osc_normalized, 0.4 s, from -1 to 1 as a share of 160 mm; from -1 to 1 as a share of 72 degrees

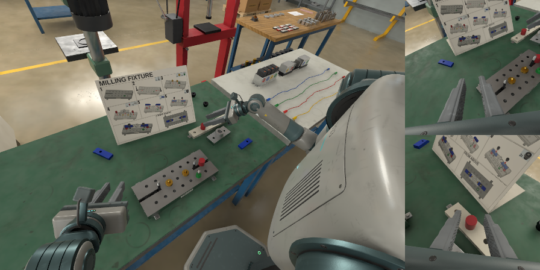R 512 -372 941, 72 26 -64, 34 -94 0, 47. L 513 163 1087, 50 -61 -62, -77 -64 0, 28. Camera 220 255 1603, 29 -60 -75, -84 -54 10

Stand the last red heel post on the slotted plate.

[0.072, 0.026, -0.195, 0.007, 0.002, 0.000, 0.43, 0.000, 0.000, 0.000, 0.000, 0.000, 0.000, 0.56]
